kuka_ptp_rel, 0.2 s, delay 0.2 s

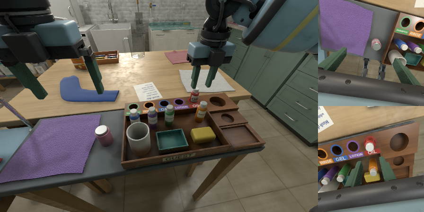R joints 143 37 -86 89 -75 104 -126, 549 -201 130, 0 0 -100, 1 -100 0, 40. L joints 156 33 -91 97 119 -102 67, 477 145 189, 0 0 -100, 0 -100 0, 110. Torso joints 280. Base. Head -9 42. Camera 234 -13 337, 73 -11 -67, -15 -99 0

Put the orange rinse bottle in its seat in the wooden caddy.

R: PTP_REL {A1 -0.91, A2 2.00, A3 0.34, A4 5.38, A5 0.12, A6 -1.13, A7 3.23}
L: PTP_REL {A1 -0.02, A2 -0.05, A3 -0.01, A4 -0.06, A5 -0.01, A6 0.00, A7 -0.02}
